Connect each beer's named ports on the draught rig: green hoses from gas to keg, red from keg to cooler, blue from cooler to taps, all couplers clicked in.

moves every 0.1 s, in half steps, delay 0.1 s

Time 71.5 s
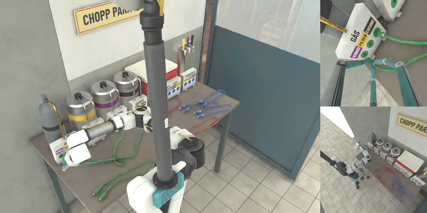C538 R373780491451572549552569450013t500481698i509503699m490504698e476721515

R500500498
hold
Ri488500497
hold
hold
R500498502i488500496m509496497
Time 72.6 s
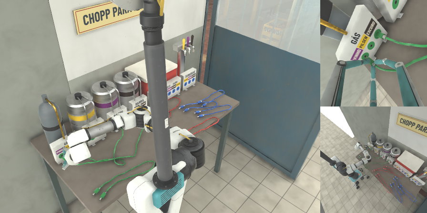C538 R373780493450572549551569450013t500481698i509504699m490504699e476721516

R491504506
R490504504
R490502504
R490500504
R490498504499506504500
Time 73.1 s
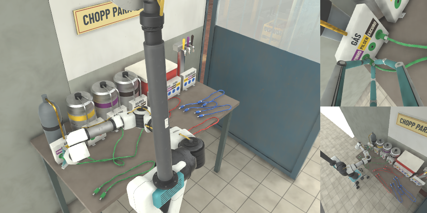C538 R371781495451572549551569450013t500481698i509504699m490504699e476722516

R490498502496510511500
R490500500493514515500t500501500i487498495m510495496
R490500500493516515500t500502499i485496494m510494496
R492500501494512511500t500502499m512492495
Ri486496495
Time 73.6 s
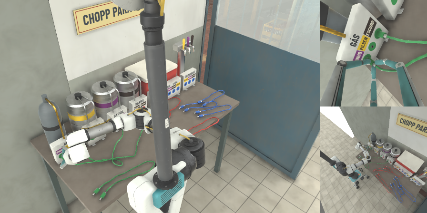C538 R370781495449570550543571444013t500483698i509506699m490506699e476723515

Rt500501500
hold
hold
R495498507507502507500t500505499i480492492m519489492
R493498509513502514500i479492491m520488491
R490498512518502519500i480493491m518489492e502500502
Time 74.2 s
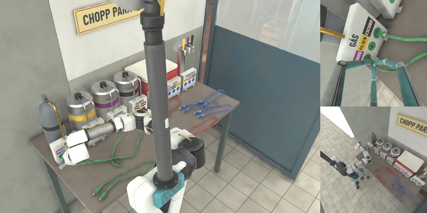C538 R370781495448570550540571442013t500484698i509506699m490506699e476724515

R490498512520500521500i480494492e500488502
R486496515520500519500e496478501
R485494517515500516500e494476501
R481494521510502510500t500501500i480491492e494482501
R478492526t500505498i483487493m517488493
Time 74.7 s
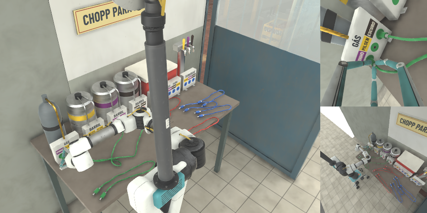C538 R369780495441557557532581451011t500487697i508508698m491508698e476722515

hold
Rt500505498i481486493m517486494
hold
Ri480485492
Rt500503499m516485493
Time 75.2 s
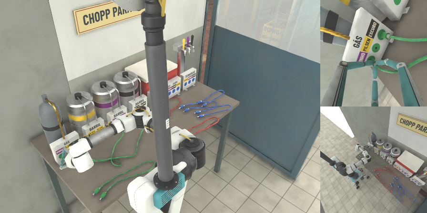C538 R368780496440556558531582452010t500491695i510509699m494510698e475721515

hold
R490496514e500492500
R500502502e496480499
R509504492502502502500t500501500i482486493m513486494e494474499
R512504488497500496500t500495502i493493497m503493498e496480501
R510500488492500491500t500490503i506503500m491502501e498486502
R507498491485500484500t500489502i510507500m488507501
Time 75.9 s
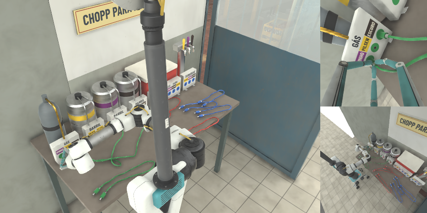C538 R368781496440556558530582452009t500488697i510505699m492505698e474718514

R505488493482500481500t500490502i511509501m487508501
R503476495482500481500t500496501i506504501m494504501
R507456493485498484500
R514436485490496490500t500501500
R523428482495488493500i499499500
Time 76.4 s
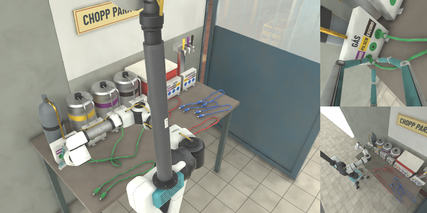C538 R370779494447568551539573444036t500476700i521512700m479512700e474714515

R533436478497474492500
R545452476496456489500
R554462474494440487500e593470557
R566472470495428485500
R573482465497422484500
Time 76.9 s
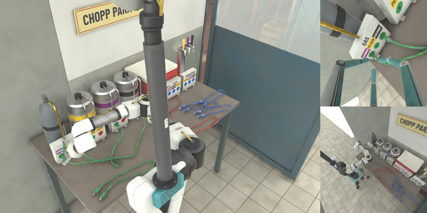C538 R377767489443574537555567451034t500476700i520512700m479512700e484707522

R577490462500418486500
R576498460500416490500
R576500460503416491500
R576502458503414491500
R576502458505414491500
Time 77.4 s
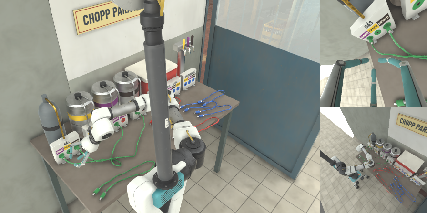C538 R392766480439579503579561490034t500476700i520511700m479512700e507706532

R574504457505414493500e569516512
R572504459505416495500
R568504458505420495500
R564512461507426495500
R558524462507434495500
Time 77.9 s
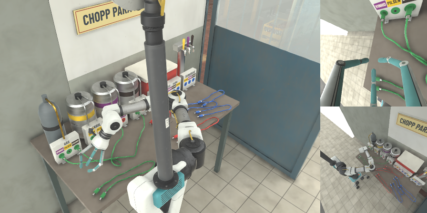C538 R408767470451583473574556538034t500476700i520511700m479512700e520709534

R556544462506442497500
R553560465504452497500
R547568468504462497500
R540562473504472497500
R527548481504480499500
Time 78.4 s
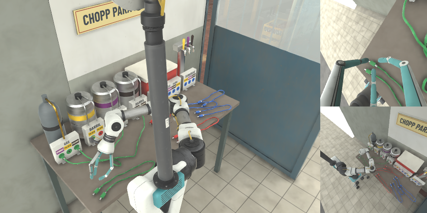C538 R420776462467585459554553566034t500476700i520511700m479512700e522716534

hold
R507512495
hold
hold
hold
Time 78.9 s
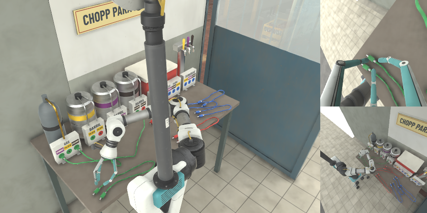C538 R424782460471586458548551571034t500476700i520511700m479512700e523719534

R491512485500498500500
R485524474500496500500
R483538472
R488544478e481518493
R494540489
